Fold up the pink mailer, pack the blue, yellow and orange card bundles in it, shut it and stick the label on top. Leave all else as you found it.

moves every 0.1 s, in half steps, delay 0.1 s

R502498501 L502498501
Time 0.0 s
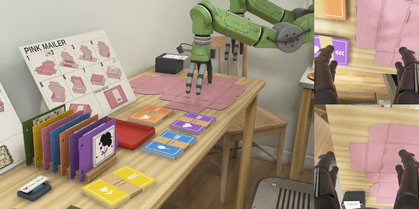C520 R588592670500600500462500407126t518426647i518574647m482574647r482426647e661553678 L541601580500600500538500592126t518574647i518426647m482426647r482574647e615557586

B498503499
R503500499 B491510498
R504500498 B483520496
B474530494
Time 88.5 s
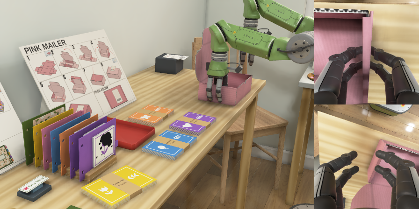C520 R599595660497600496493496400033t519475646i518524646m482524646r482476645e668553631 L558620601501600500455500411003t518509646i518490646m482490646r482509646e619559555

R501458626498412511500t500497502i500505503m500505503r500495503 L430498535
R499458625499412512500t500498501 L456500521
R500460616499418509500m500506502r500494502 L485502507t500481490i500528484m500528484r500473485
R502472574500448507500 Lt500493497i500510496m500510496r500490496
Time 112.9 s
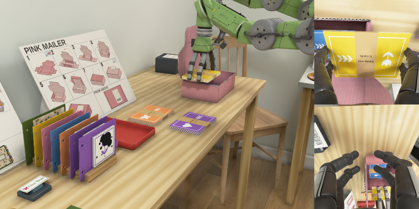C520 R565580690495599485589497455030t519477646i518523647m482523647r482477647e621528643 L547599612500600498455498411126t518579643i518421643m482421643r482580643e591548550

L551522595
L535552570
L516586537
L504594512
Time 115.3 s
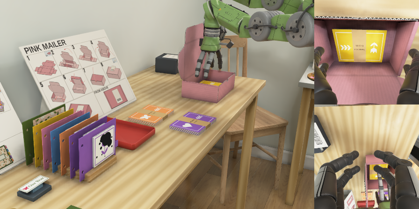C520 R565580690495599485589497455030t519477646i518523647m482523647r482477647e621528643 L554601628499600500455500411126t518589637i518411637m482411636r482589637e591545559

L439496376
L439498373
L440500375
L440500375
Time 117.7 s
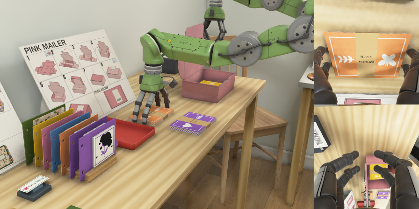C520 R565580690495599485589497455030t519477646i518523647m482523647r482477647e621528643 L499623562499600499455499411126t518587639i518413639m482413639r482587639e570557531

Lt500498502i500502502m500504503r500496503
Lt500493505i500508505m500509506r500491506
Lt500489507i500512507m500513507r500487507
Lt500488507i500513507m500514506r500486506
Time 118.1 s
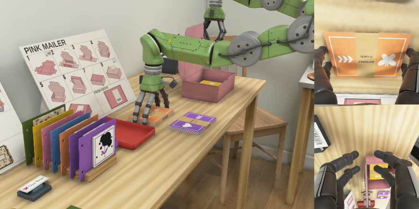C520 R565580690495599485589497455030t519477646i518523647m482523647r482477647e621528643 L498623562499600500455499411126t518583642i518417641m482418642r482583642e570557530

Lt500498500i500501500m500503501r500497501
Lt500492503i500516506m500519507r500482507
Lt500480505i500534508m500536509r500465509
Lt500471508i500547509m500551509r500450509
Lt500471507m500549508
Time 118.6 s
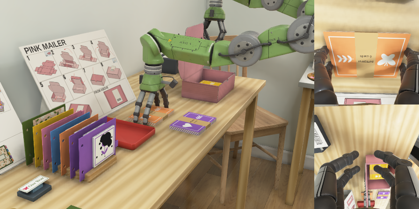C520 R565580690495599485589497455030t519477646i518523647m482523647r482477647e621528643 L498623562499600500455499411126t518580643i518421643m482420643r482580643e570557530

L502492497
L502480497
L501456498
L501442498
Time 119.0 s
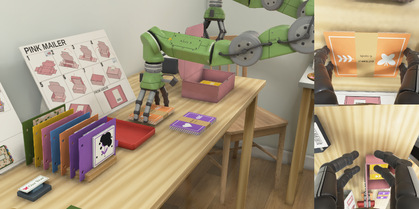C520 R565580690495599485589497455030t519477646i518523647m482523647r482477647e621528643 L499621562499600500455499411126t518579643i518421643m482421643r482580643e570557530

L503456499
hold
hold
L498498499
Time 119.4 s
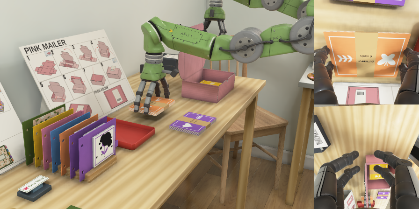C520 R565580690495599485589497455030t519477646i518523647m482523647r482477647e621528643 L499614562499600500455499411126t518580643i518421643m482421643r482580643e570554530

hold
L507492500
L538464509
L571438520e547506498
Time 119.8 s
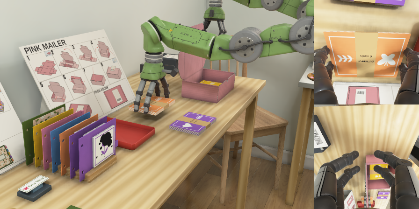C520 R565580690495599485589497455030t519477646i518523647m482523647r482477647e621528643 L500613562499600500455499411126t518580643i518421643m482421643r482580643e570554530

L595434531e558508501
Re496508502 L604448539e558502503
L602462550
L595474563
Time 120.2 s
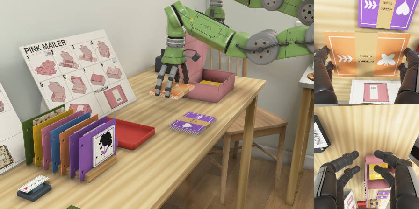C520 R565580690495599485589497455030t519477646i518523647m482523647r482477647e621528643 L519600570498600500455499411126t518579643i518421643m482421643r482580643e583555530

L582484582
L569494598
L560498607
L559498608
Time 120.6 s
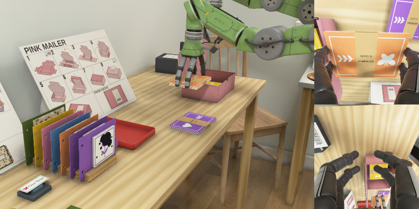C520 R565580690495599485589497455030t519477646i518523647m482523647r482477647e620529643 L535598588498600499455498411126t518579643i518421643m482421643r482580643e590553535

L558498610
L559498608
L558498610
L556500609
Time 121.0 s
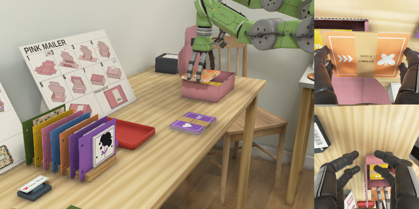C520 R565580690495599485589497455030t519477646i518523647m482523647r482477647e620529643 L547598611499600499455498411126t518579643i518421643m482421643r482580643e591549547

L550508600
L545522586
L528554558
L510582531
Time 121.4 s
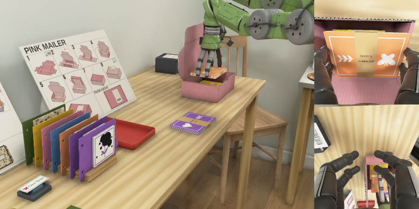C520 R565580690495599485589497455030t519477646i518523647m482523647r482477647e620529643 L556601630499600498455498411126t518579643i518421643m482421643r482580643e591543562

Re498498503 L499576509t500471507i500544508r500451508e496532509
L496550502t500478507i500533508m500536509r500463509
L497526498t500493503i500511504m500512505r500488505
L498510499t500501500i500499500m500499500r500501500
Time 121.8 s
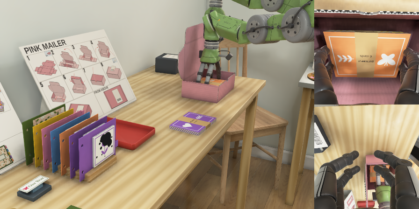C520 R565580690495599485589497455030t519477646i518523647m482523647r482477647e621529643 L557616634500600499455499411126t518580643i518421643m482421643r482580643e591547565

Lt500501499i500499499m500499499r500501499
L502504497t500501499i500498499m500499499r500501499
Lt500501498i500498498m500499498r500501498
Lt500506495i500495496m500495496r500505496
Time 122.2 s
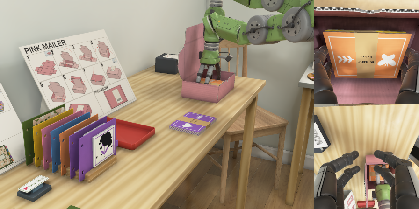C520 R565580690495599485589497455030t519477646i518523647m482523647r482477647e621529643 L556617635499600500455499411126t518582641i518418642m482418642r482583642e591548565

Lt500507495i500492495m500492495r500507495
Lt500505497i500494496m500494496r500505496
L501498496t500501500i500498499m500498499r500502499
L500498493
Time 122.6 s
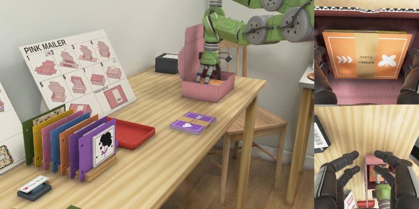C520 R565580690495599485589497455030t519477646i518523647m482523647r482477647e620529643 L556617635499600500455499411126t518589637i518412637m482412637r482588637e591548565

Lr500499501
hold
L499498497
hold
L499486497
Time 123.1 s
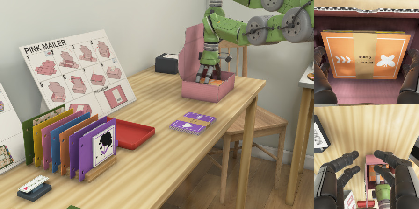C520 R565580690495599485589497455030t519477646i518523647m482523647r482477647e620529643 L556617634499600500455499411126t518588638i518413638m482413638r482588638e591548565

L502464497
L501436491t500496503i500504503m500505503r500495503
L500412478501504498500t500490507i500509507m500510507r500490507
L490408454501514498500t500489507i500511507m500511507r500489507
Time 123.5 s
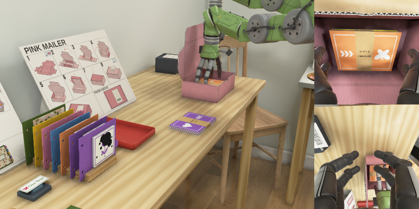C520 R565580690495599485589497455030t519477646i518523647m482523647r482477647e620529643 L556608633499600500455500411126t518586639i518414639m482414639r482586639e591547564

L474428421499530497500t500489506i500512506m500511506r500489506
L459450397498546499500t500491504i500514504m500513504r500488504
L450462388498560499500t500493502i500511502m500512502r500489502
L446466388497570501500t500495501i500510501m500511501r500489501
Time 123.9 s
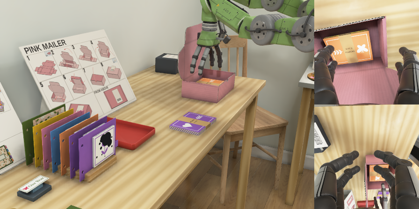C520 R565580690495599485589497455030t519477646i518523647m482523647r482477647e620528643 L550594617499600502434501425126t518573647i518429646m482429646r482572646e591546553

L444466391497576501500t500495500i500511500m500511500r500488500
L442466400498576499500t500495500i500512500m500511500r500488500e482492456
L439468415500576500500t500491500i500511500m500511500r500489500
L434472440506576499500t500491500i500512500m500511500r500488500
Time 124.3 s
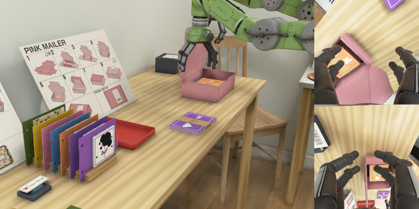C520 R565580690495599485589497455030t519477646i518523647m482523647r482477647e620528643 L538587596500600502405501470107t518566647i518442647m482442647r482558647e589547541

L429476476511576498500t500491499i500512500m500511500r500488500
L422474505514574497500t500492499i500512500m500511500r500488500
L422476519517574497500t500491500i500512500m500511500r500488500
L435480516517560497500t500491500i500512500m500511500r500488500
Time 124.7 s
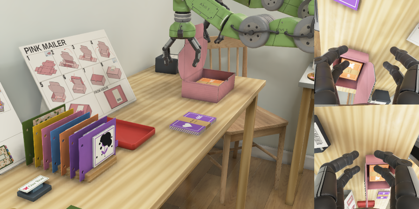C520 R565580690495599485589497455030t519477646i518523647m482523647r482477647e621528643 L525582592504600508402503518085t518555647i518454647m482454647r482546647e579545541

L468488507510532500500t500490500i500512500m500512500r500488500
Lt500490500i500512500m500512500r500488500
Lt500490500i500512500m500512500r500488500
Lt500489500i500505500m500507500r500495500
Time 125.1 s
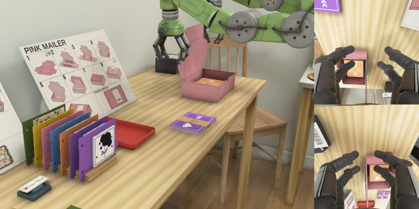C520 R565580690495599485589497455030t519477646i518523647m482523647r482477647e621528643 L517580595509599513411502545057t518542647i518469647m482468647r482531647e571542543

L501498498t500488500i500505500m500506500r500495500
Lt500488500i500503500m500504500r500497500
Lt500497499i500503499m500504499r500497499
Lt500492497i500516495m500516495r500484495
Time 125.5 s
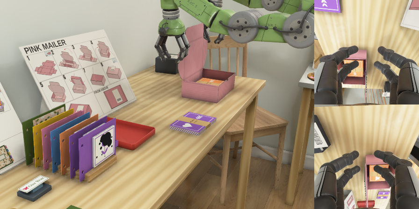C520 R565580690495599485589497455030t519477646i518523647m482523647r482477647e621528643 L517580595509599514410502544037t518528647i518476647m482476647r482524647e571542543

Rt500501500i500498500m500498500r500502500 Lt500496500i500502500m500502500r500498500
R488496475i500497499m500496499r500503499 L513498521t500497501i500501501m500501501r500499501
R468496447502498501500t500507498i500488496m500488496r500512496 L525500551t500498501i500497502m500497502r500503502e504488529
R461498432t500503500i500497500m500497500r500503500 L531500565t500496501i500503501m500502501r500497501e507486536
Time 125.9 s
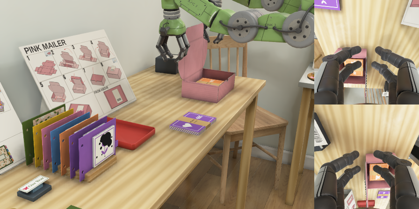C520 R564580688495599485589497455028t519478646i518522647m482522647r482478647e620528642 L517580596509599514410502544027t518524646i518481646m482482646r482519646e571542544

R467498439t500504501i500497501m500497501r500503501 L530498559t500494500m500505500e507490532
R476500450t500502501i500499502m500499502r500501502 L527498545i500504500m500505500r500496500e506494526
R484498460499500502500t500504501i500496501m500496501r500503501 L522496535t500495500i500504500m500505500r500496500
R490496472t500505500i500495500m500495500r500505500 L513496521t500495500i500505500m500505500r500495500
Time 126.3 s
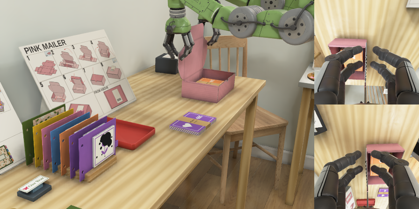C520 R557580675495599486590498456017t519483647i518516647m482516647r482484647e618531635 L524580610509599513410502544019t518519647i518484647m482485647r482516647e573540550

Rt500505500i500495500m500494500r500505500 L505498506t500495500i500505500m500505500r500495500
Rt500506500i500494500m500494500r500505500 Lt500495500i500505500m500505500r500495500
Rt500505500i500495500m500494500r500505500 Lt500495500i500505500m500505500r500495500
Rt500505500i500494500m500494500r500505500 Lt500495500i500505500m500505500r500495500
